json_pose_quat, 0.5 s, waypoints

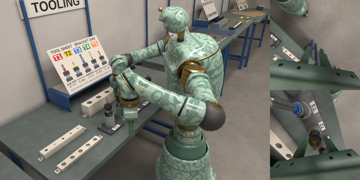R 427 33 964, 1 0 -100, -62 79 0, 58. L 368 457 1064, 0 0 -100, 0 100 0, 30. Base. Camera 367 1116 1602, -2 -88 -48, -100 5 -4
{"right": {"position": [0.427, 0.033, 0.964], "rotation": [0.006, -0.325, 0.946, 0.000], "gripper": 0.058}, "left": {"position": [0.368, 0.457, 1.064], "rotation": [0.001, 0.002, 1.000, 0.000], "gripper": 0.030}, "base": [0.000, 0.000, 0.000]}

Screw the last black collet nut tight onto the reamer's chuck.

{"right": {"position": [0.425, 0.023, 1.028], "rotation": [0.006, -0.377, 0.926, 0.000], "gripper": 0.064}, "left": {"position": [0.368, 0.456, 1.064]}}
